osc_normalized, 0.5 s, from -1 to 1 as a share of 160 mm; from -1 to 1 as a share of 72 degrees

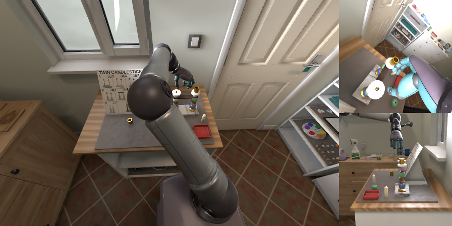R 593 31 261, 1 1 -100, 6 -100 -1, 41, tips 15 19 124, 23 75 125, 7 74 125, -10 40 66, -22 39 60. Base. Head -4 52. Camera 17 150 753, 62 -5 -78, -7 -100 0

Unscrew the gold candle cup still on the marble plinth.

[0.067, -0.415, -0.013, 0.001, 0.001, -0.477, 0.14, 0.000, 0.000, 0.000, 0.000, 0.000, 0.000, 0.000, 0.000, 0.000, 0.000, 0.000, 0.000, 0.000, 0.000, 0.000, 0.000, 0.000, 0.000, 0.000, 0.000]
